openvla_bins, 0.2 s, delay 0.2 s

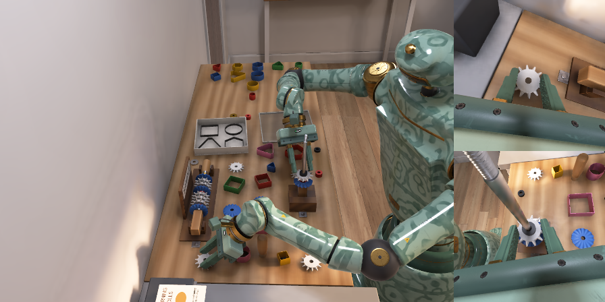R 220 50 1226, 15 98 -13, -99 14 -8, 37. L -58 285 1125, -66 62 43, -8 -62 78, 37. Base. Camera 937, -6 -79 -61

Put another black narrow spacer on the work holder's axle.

138 114 156 128 114 117 87 148 101 125 129 152 141 73 128 128 128
